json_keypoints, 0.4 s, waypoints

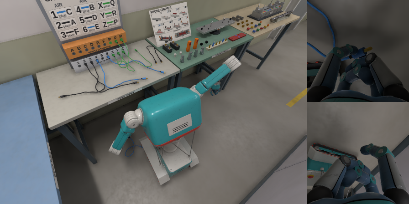R 163 -588 509, -28 0 -96, -94 18 27, 0, tips 0 18 95, 15 0 123, 0 -16 67, -15 0 123. L 312 310 118, 2 1 -100, 78 62 2, 0, tips 0 -18 95, 9 0 123, 0 16 67, -13 0 125. Base. Camera -424 404 1597, 55 -29 -78, -45 -89 1
{"right": {"points": [196.4, -587.0, 624.2, 172.3, -589.4, 506.3, 153.4, -585.8, 511.7], "thumb": [0.0, 17.9, 95.3], "index": [15.4, 0.0, 123.0], "middle": [0.0, -16.2, 66.7], "ring": [-15.4, 0.0, 123.0]}, "left": {"points": [309.1, 308.7, 238.3, 319.4, 316.0, 118.5, 303.7, 303.6, 118.1], "thumb": [0.0, -18.1, 95.4], "index": [9.3, 0.0, 122.8], "middle": [0.0, 16.1, 66.6], "ring": [-12.6, 0.0, 124.6]}, "base": [0.0, 0.0, 0.000]}

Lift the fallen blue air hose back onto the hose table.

{"right": {"points": [196.2, -587.0, 624.3, 172.1, -589.4, 506.3, 153.2, -585.8, 511.8], "thumb": [0.0, 23.4, 84.5], "index": [15.3, 0.0, 123.0], "middle": [0.0, -16.0, 75.4], "ring": [-15.3, 0.0, 123.0]}, "left": {"points": [293.3, 324.1, 243.6, 301.1, 340.6, 124.5, 292.6, 322.5, 123.2], "thumb": [0.0, -23.8, 84.8], "index": [-5.2, 0.0, 114.3], "middle": [0.0, 16.6, 75.9], "ring": [2.2, 0.0, 116.9]}}
